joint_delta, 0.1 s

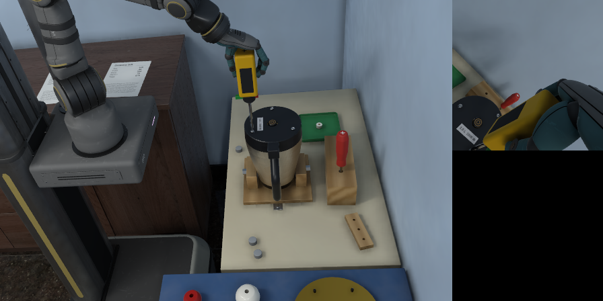R joints 52 -9 37 109 21 44 -24, 474 -44 374, 0 1 -100, 100 1 0, 36, tips 12 12 104, 17 60 105, 3 61 105. Torso joints 527. Base. Camera 550 -928 952, -13 73 -67, 99 6 -13

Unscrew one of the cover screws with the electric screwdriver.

R498500500506501494499485t504535489i500477492m500486495 B500500500
